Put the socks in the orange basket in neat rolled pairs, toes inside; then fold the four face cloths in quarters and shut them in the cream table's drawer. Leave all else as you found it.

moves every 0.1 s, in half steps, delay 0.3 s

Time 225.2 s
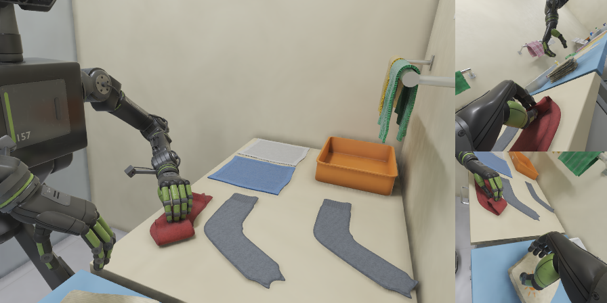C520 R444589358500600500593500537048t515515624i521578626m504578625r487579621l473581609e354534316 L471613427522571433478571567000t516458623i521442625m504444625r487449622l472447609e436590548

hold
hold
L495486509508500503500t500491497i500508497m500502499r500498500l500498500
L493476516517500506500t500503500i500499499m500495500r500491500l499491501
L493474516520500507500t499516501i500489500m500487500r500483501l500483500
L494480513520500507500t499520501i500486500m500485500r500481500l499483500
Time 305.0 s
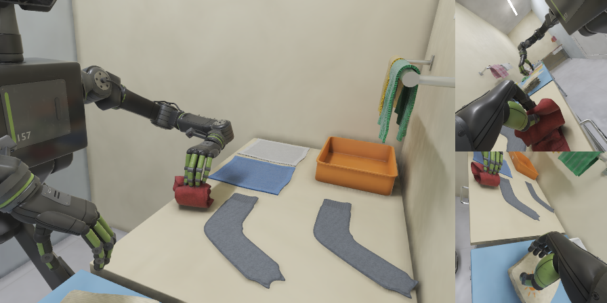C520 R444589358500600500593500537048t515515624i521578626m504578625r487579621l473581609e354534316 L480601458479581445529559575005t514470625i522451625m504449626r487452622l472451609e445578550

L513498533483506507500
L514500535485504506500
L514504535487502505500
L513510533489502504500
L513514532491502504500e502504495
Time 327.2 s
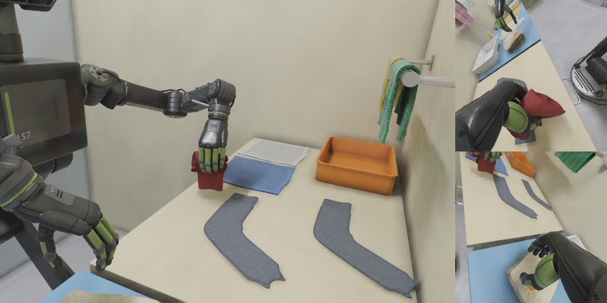C520 R446589358500600500595500531048t515515624i521578626m504578625r487579621l473581609e355533316 L492592472502599511513489599023t515474624i521435625m504437626r488441621l473440610e456564547

R508496499500512500500 L522476506504464500500
R506496500500512500500 L520482507504464500500
R507496497500512500500 L520484507503464501500m500501500
R508494499500512500500 L520486507503464501500
R508494499500512500500 L522486506503464501500i500501500
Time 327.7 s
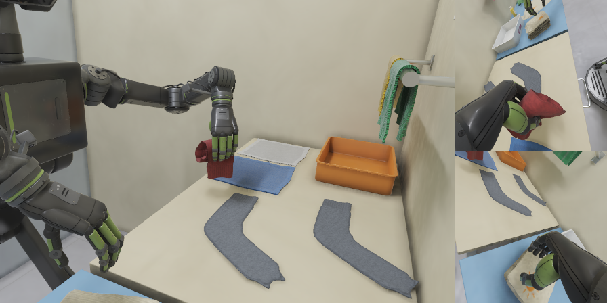C520 R449588358500600500598500520048t515515624i521578626m504578625r487579621l473581609e358532316 L499584474497599514480486597023t515474624i521435625m504437626r488441621l473440610e457561547

R506494500500512500500 L522488506503462503500
R507496497499512498500 L522488506503462503500
R508496499499512498500 L519488505503464501500
R506496500500512500500 L520488507503464501500
R506494500498512501500 L520490507503464501500
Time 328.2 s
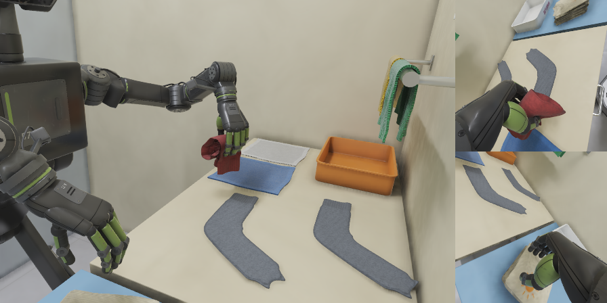C520 R451587357500600500600500509048t515515624i521578626m504578625r487579621l473581609e361531316 L504581476490598514449483584022t515474624i521435625m504438626r488441621l473440610e459560546

R508494499500512500500 L520492507503464501500
R508496499500510500500 L520492507503464501500
R507496497500510500500e512486504 L520492507503464503500
R507496497500512500500e515486505 L522492506503464503500i500501500
R506494498500512500500e514496503 L519494505503466501500
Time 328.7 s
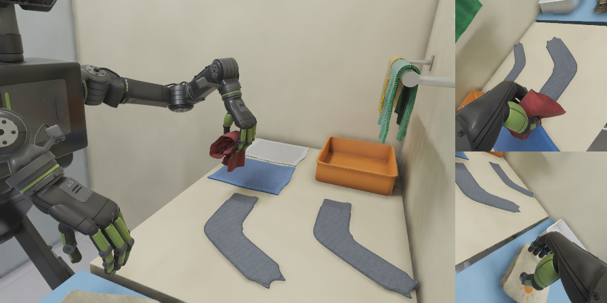C520 R454586357500600500600500499048t515515624i521578626m504578625r487579621l473581609e363530316 L510579477485598512426480564022t515474624i521435625m504438626r488441621l473440610e461559544

R506496500500510500500 L515496505503470501500r500501500
R504496499500508500500 L513496506503474501500t500498500l500501500
R502496499500506500500 L510496504501480502500
R500496500500504500500 L505496502500488500500i500501500
R500498500 L503498501502492499500r500501500
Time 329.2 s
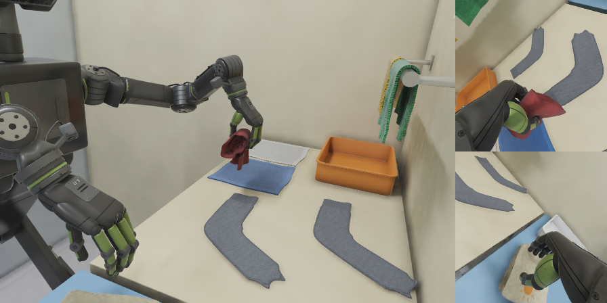C520 R456586356500600500599500489048t515515624i521578626m504578625r487579621l473581609e367528317 L515578479479597509410477537022t515474624i521435625m504438626r488441621l473440610e464558540

Lt500498500i500502500
Lm500501500
R498498501 Lt500497500r500501500l500501500
Lm500502500r500502500
Lm500502499
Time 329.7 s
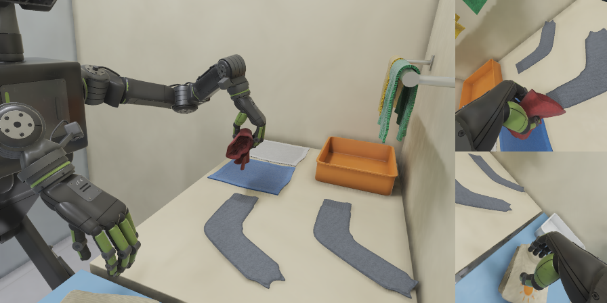C520 R457586356500600500599500486048t515515624i521578626m504578625r487579621l473581609e368528317 L517578479477597507407476527022t515474625i521436625m504438626r488442622l473441610e465558538

Lt500497499i500502499l500501500
Lr500502500 B502505500
Li500502500 B506514500
L501500504498500501500 B511524500
R506498509498502501500 L506502509 B515532501
B518540501
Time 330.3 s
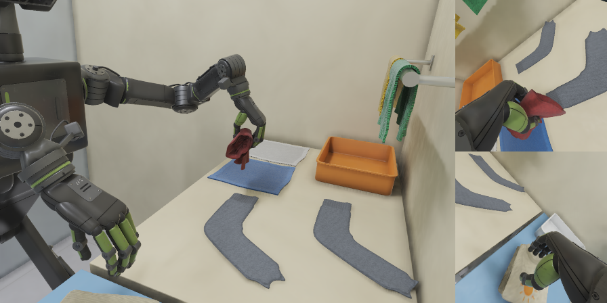C520 R457586356500600500599500486048t515515624i521578626m504578625r487579621l473581609e370528319 L518578480478597508407476527019t514473624i521437625m504439625r488444622l473442610e467558540

R501498504 B521547501
B524553501
B526557501
L498498501 B527561501
B528563501
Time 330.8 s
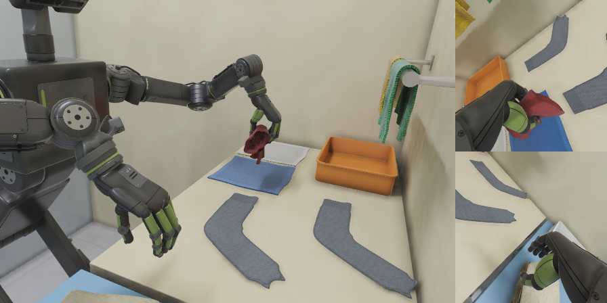C520 R475586372500600500599500485048t515515624i521578626m504578625r487579621l473581609e389528335 L535578496477597507407476527019t514473624i521437626m504439625r488444622l473442610e485558557

B528563501
B528562501
B526560501
Lt501497500 B525556501
B523551501
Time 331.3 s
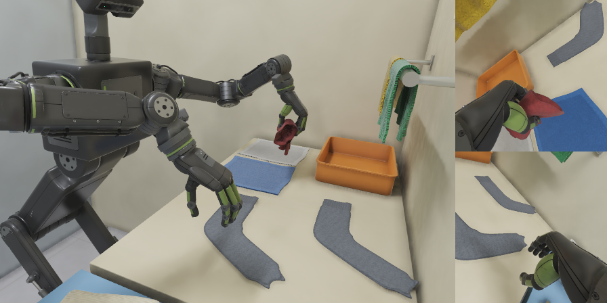C520 R502586397499600500599501486048t515515624i521578626m504578625r487579621l473581609e416528360 L562578521477597507407476526019t514473624i521437626m504439625r488444622l473442610e511558581

B520545501
B517538500
Lm500501500 B513529500
Ll500501500 B509520500
B505511500
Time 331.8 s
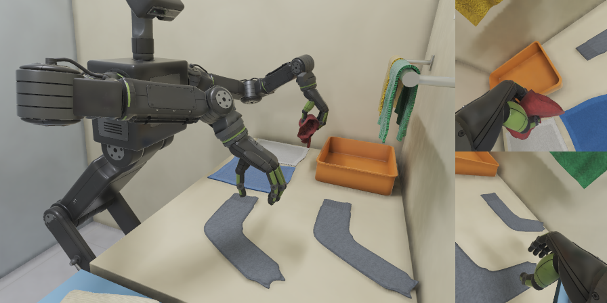C520 R525586418499600500599501486048t515515624i521578626m504578625r487579621l473581609e437528379 L584579542477597506407476526019t515473625i521437626m504439625r488444622l473442610e532558601

hold
hold
hold
hold
hold
